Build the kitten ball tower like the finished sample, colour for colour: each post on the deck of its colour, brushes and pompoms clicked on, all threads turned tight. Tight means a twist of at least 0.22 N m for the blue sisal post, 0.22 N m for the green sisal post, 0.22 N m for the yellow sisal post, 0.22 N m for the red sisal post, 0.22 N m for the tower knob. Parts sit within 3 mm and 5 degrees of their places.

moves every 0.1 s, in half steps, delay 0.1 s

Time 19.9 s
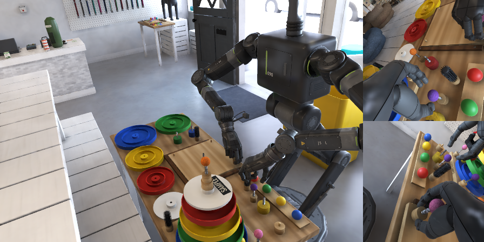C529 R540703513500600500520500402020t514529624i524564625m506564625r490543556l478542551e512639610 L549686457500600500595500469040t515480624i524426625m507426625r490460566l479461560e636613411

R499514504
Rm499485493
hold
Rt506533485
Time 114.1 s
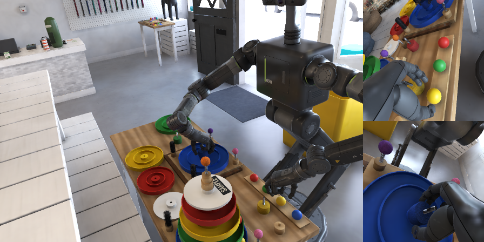C529 R503697525500600500599500511048t515515624i524578625m506578625r490541566l478539560e506644588 L572698447500600500590500456047t515484624i524423626m506422625r490460566l478461560e654608413

hold
hold
R501500504
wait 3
R500500502500502500500t500504500i500496500m500496500
Rt500505500i500495500m500495500
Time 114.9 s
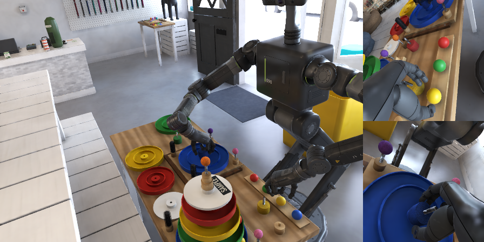C529 R503697525500600500599500511046t515516624i524578626m506578625r490541566l478539560e506644589 L572698447500600500590500456047t515484624i524423626m506422625r490460566l478461560e654608413

R500498502500504500500i500495500m500495500
R500498502500508500500t500504500i500494500m500495500
R500498502500522500500t500499500i500494500m501500500
R500498500500540500500t501504499i499498499m500498499e504504532
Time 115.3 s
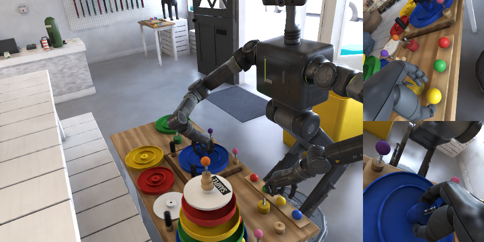C529 R503697525500600500600500506039t514519624i524572626m506573625r490541566l478539560e507644589 L572698447500600500590500456047t515484624i524423626m506422625r490460566l478461560e654608413

R500498500500568500500t502513498i499496499m500495498r500500497l501500498
R500500502500594500500t502518497i498493498m500492498
R500498502498610500500t502514498i499494499m500495499r500500497l501500497
R500498502500618500500t502515497i499493498m500494498r500500497l501500497
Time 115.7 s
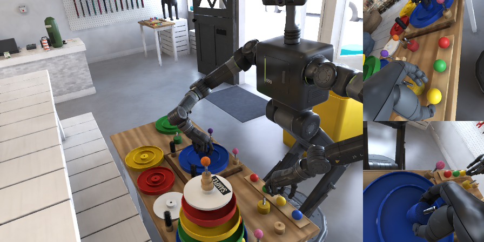C529 R503698525500600501589500455037t514520624i524572625m506572625r490541564l479539558e509647600 L572698447500600500590500456047t515484624i524423626m506422625r490460566l478461560e654608413

R500498502500620500500t502517496i499492498m500493498r500500497
R502498502498618500500t502519496i499491498m500492498r500500497l500500498
R502498500498614500500r500500497l500500498e562538560
R502498500498614500500l500500498e576560535
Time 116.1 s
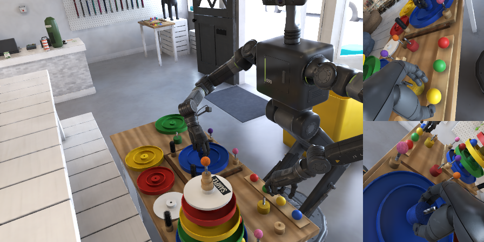C529 R503698525500600501518500402036t514521624i524572625m506572625r490540560l479539554e520652621 L572698447500600500590500456047t515484624i524423626m506422625r490460566l478461560e654608413

R502498500500614500500t503518496r500501497l500501498
R502498500500616502500e575568486
R500498500500620502500
R500498500500622500500t504518496r499501499l500501499
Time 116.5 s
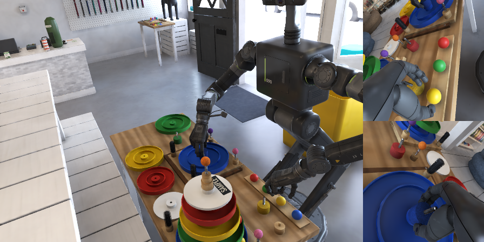C529 R503698525501600500442500419036t514521624i524572625m506573625r490541557l479540552e535666620 L572698447500600500590500456047t515484624i524423626m506422625r490460566l478461560e654608413

R500498500500620500500
R500498500500616502500
R500498500502596502500r500502499l500501499
R500498500502570500500
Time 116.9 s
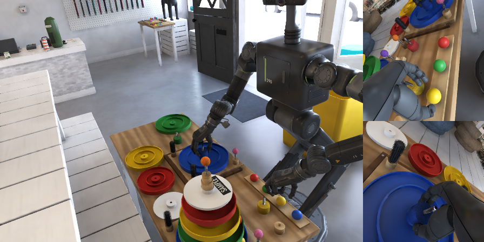C529 R503698525500600499401500484036t515521624i524572625m506572625r490542556l478541551e549678601 L572698447500600500590500456047t515484624i524423626m506422625r490460566l478461560e654608413

R500498500502542500500
hold
hold
hold
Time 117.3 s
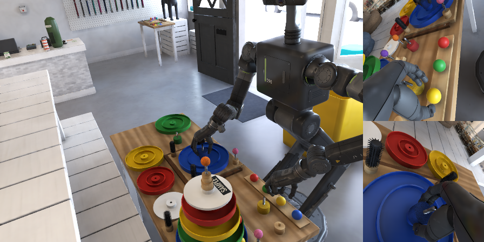C529 R503698525500600499400500502036t515521624i524572625m506572625r490543556l478542551e551679595 L572698447500600500590500456047t515484624i524423626m506422625r490460566l478461560e654608413

hold
hold
R498496498
R498496498500502500500
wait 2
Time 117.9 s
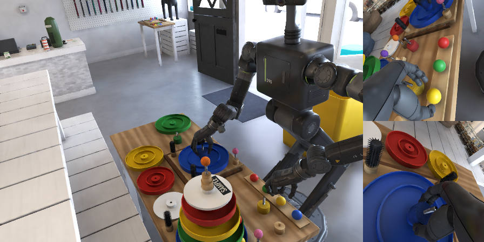C529 R503698525500600500400500503036t514521624i524572625m506572625r490543556l478542551e551679594 L572698447500600500590500456047t515484624i524423626m506422625r490460566l478461560e654608413

R498496500500498500500t502513498i499493499m500494499
R498496500500492500500t501504500i500498500m500498500
R498496500500478500500t500499500i500501500m500501500e486494525
R498498500498460500500t500499500i500501500
R498498500500430500500t500499500i500502500m500502500
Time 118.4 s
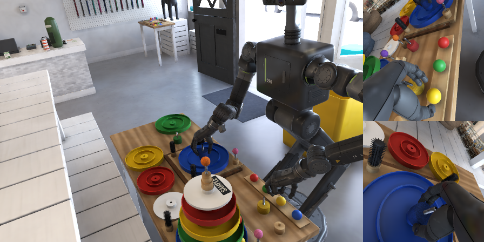C529 R503697525500600500400500493040t515519624i524573625m506574626r490543556l478542551e549678599 L572698447500600500590500456047t515484624i524423626m506422625r490460566l478461560e654608413

R498500502500406500500t500498500i500502500m500502500
R498500502500388500500t500497500i500504500m500504500e436442603
R498500502500380498500t499497500
R498500502500380498500m500502500
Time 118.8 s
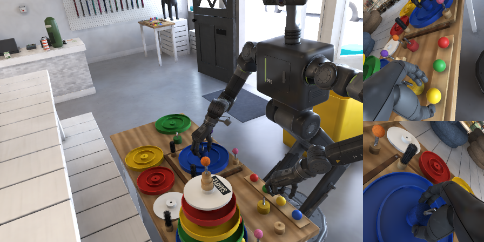C529 R503697525500600501427500432046t515516625i524577625m506578626r490543556l478542551e537668617 L572698447500600500590500456047t515484624i524423626m506422625r490460566l478461560e654608413

R498500502498382498500t500499500r500499502l500499501
R498498502498386498500r500498506l501498505
R496498503500386498500t501500500i499500500r500498504l501498504e438454485
R496500503500384498500r500498506l501499506
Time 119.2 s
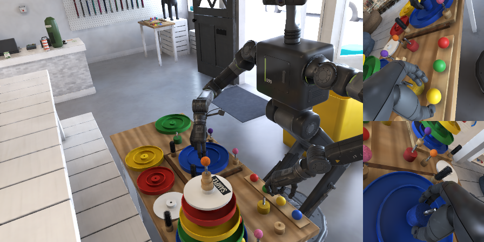C529 R503697525499600501500501400048t515515625i524578625m506579626r490542560l478540554e522655621 L572698447500600500590500456047t515484624i524423626m506422625r490460566l478461560e654608413

R500500500499380496500r500499505
R498498500500378498500l500500504
R500498500500376498500r500500502
R500498500500382498500
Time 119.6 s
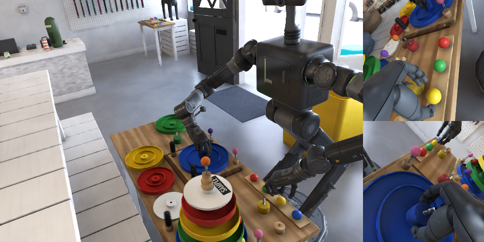C529 R503697525500600500575500433048t515515625i523578625m506579626r490540565l478539559e512650606 L572698447500600500590500456047t515484624i524423626m506422625r490460566l478461560e654608413

R500498502500388500500r500500501
R500498502502406500500
R500500502502430500500e479468443
R498500502502460500500
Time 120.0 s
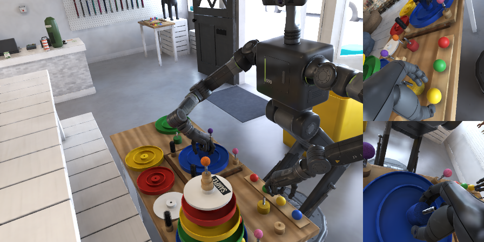C529 R503697525500600500600500493048t515515625i523578625m506579626r490540566l478539560e508647592 L572698447500600500590500456047t515484624i524423626m506422625r490460566l478461560e654608413

hold
hold
hold
hold
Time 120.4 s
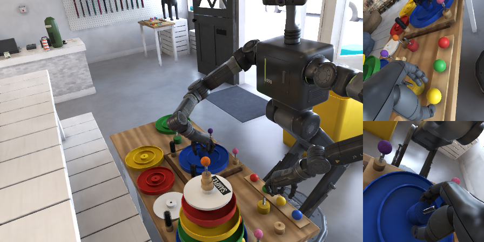C529 R503697525500600501599500511048t515515625i523578625m506579626r490540566l478539560e506644588 L572698447500600500590500456047t515484624i524423626m506422625r490460566l478461560e654608413

hold
Rt500501500i500499500m500498500
R500498502500502500500t500505500i500495500m500494500
R500498502500504500500
R500500502498508500500t500505500i500495500m500494500
R500500502498522500500t500501500i501500500m500497500
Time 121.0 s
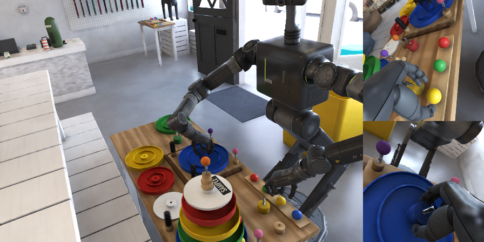C529 R503697525500600500600500508040t515519625i524574626m506573626r490540566l478539560e506644589 L572698447500600500590500456047t515484624i524423626m506422625r490460566l478461560e654608413

R500500502500542500500t500507499i500496500m500496499r500500499l501500499
R499498504500570500500t501515497i499493498m500494497r500500497l501500497e509510559
R499498504500592500500t503521495i499490498m500491497
R501498504500610500500i499491498r500500497l501500497
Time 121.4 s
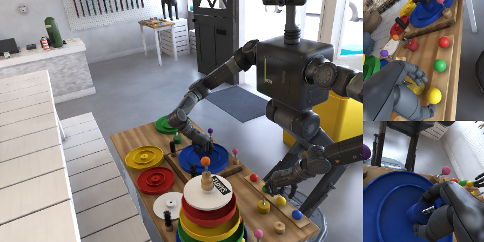C529 R503698525500600501593500464036t513521624i524573625m506572625r490540564l479539557e509646600 L572698447500600500590500456047t515484624i524423626m506422625r490460566l478461560e654608413

R501498504500618500500t504520495i499489498m499490497r500500497
R503498504498620500500r500500497l500500498
R505498503498618500500r500500497l500500498e548520587
R504496501498616500500e574554558
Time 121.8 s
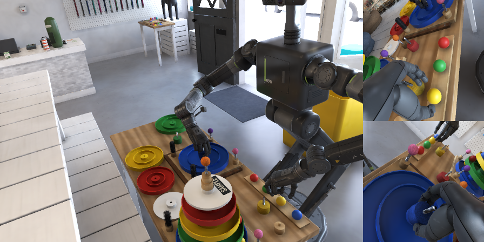C529 R503698525500600501537501407035t513521624i524572625m506571625r490540560l479540555e517650618 L572698447500600500590500456047t515484624i524423626m506422625r490460566l478461560e654608413

R504498501498618500500t505520495r500501497l500501498e594582527
R504498501500620500500e596582503
R504498501500622500500
R502498500500624502500r500501499l500501498
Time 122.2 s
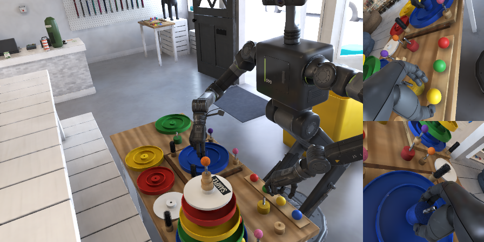C529 R503698525501600500466501406035t514521624i524572625m505571625r490541558l479540553e530662622 L572698447500600500590500456047t515484624i524423626m506422625r490460566l478461560e654608413

R502498500500624502500
R502496500500620502500
R500496498500612502500r499501499
R500496498500592500500
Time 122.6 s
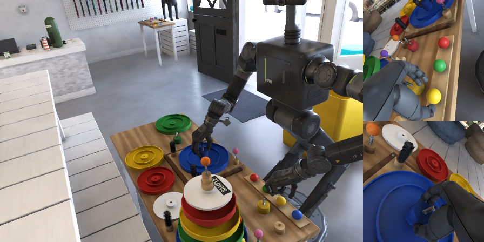C529 R503698526500600499404500471035t515521624i524572625m505570625r490542557l478541551e549678603 L572698447500600500590500456047t515484624i524423626m506422625r490460566l478461560e654608413

R500496498500566500500e518514432
R500496498500538502500
hold
hold
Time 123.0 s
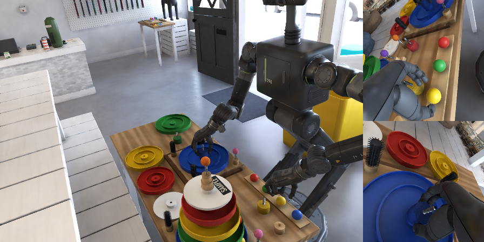C529 R503698526500600499400500502035t514521624i524572625m505571625r490542556l478541551e552680595 L572698447500600500590500456047t515484624i524423626m506422625r490460566l478461560e654608413

R498496498502498500500t504518496i498491498m500492498
R498496498502494500500t502507499i499496499m500497499
R498496498500480500500t500499500i501500500m500501500
R500496498500460500500i501501500
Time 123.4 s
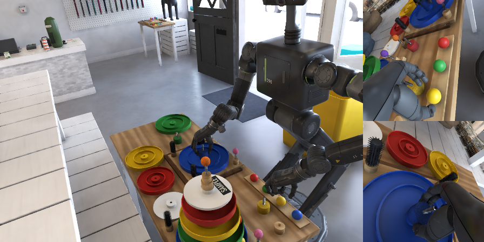C529 R503698525500600500400500497037t515519624i524573625m505571625r490542556l478541551e552679596 L572698447500600500590500456047t515484624i524423626m506422625r490460566l478461560e654608413

R500498498500430500500t500499500i500502500m500502500
R498498500500408500500t500499500i500502500m500502500e450464593
R498498502500390500500t500496500i500504500m500504500
R498500502500384498500t500496500i500504500m501505499r500498503l501498503
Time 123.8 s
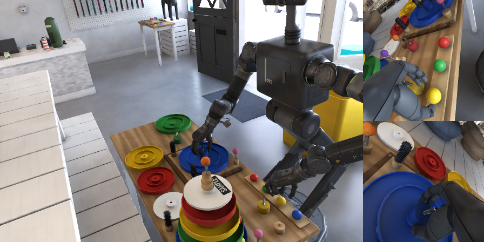C529 R503698525500600501419500441043t515517624i525576625m505575626r490542556l478541551e542673612 L572698447500600500590500456047t515484624i524423626m506422625r490460566l478461560e654608413

R498500502500382498500t500498500i499503500r500498506l501498505
R498500502498380498500m501501500r500499505l500499504
R498498502498382498500r500500502l500500502
R496498501500384498500r500500502l500500502e434450486
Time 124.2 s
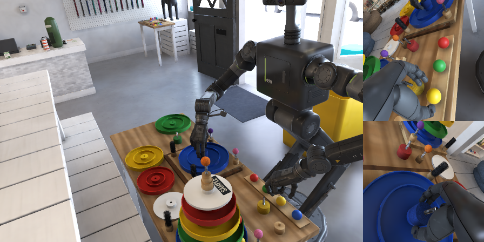C529 R504698525500600501489501401048t515515624i524578625m506578625r490541562l478540556e527658623 L572698447500600500590500456047t515484624i524423626m506422625r490460566l478461560e654608413

R496498501500384498500
R498500500499382496500r500500502
R498498500500378498500r500500502l501500502
R500498500500380498500r500500502
